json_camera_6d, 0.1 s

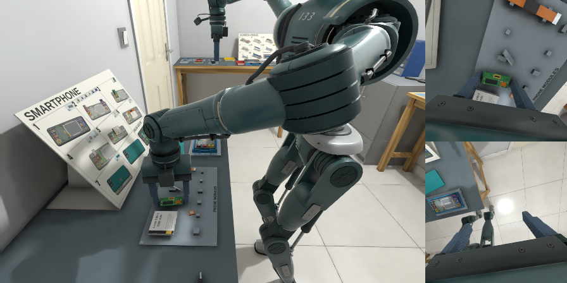R 18 -378 943, 0 86 50, 3 -50 86, 110. L -107 146 553, -1 86 50, 99 -5 10, 66. Base. Camera 1280, 0 -86 -50
{"right": {"position": [0.018, -0.378, 0.943], "rotation": [-0.999, -0.019, 0.026, 0.032, -0.504, 0.863], "gripper": 0.110}, "left": {"position": [-0.107, 0.146, 0.553], "rotation": [-0.116, -0.501, 0.857, 0.993, -0.053, 0.104], "gripper": 0.066}, "base": [0.000, 0.000, 0.000]}

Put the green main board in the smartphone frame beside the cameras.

{"right": {"position": [0.018, -0.378, 0.943], "rotation": [-0.999, -0.019, 0.026, 0.032, -0.504, 0.863], "gripper": 0.110}, "left": {"position": [-0.107, 0.147, 0.553], "rotation": [-0.116, -0.502, 0.857, 0.993, -0.053, 0.104], "gripper": 0.054}, "base": [0.000, 0.000, 0.000]}
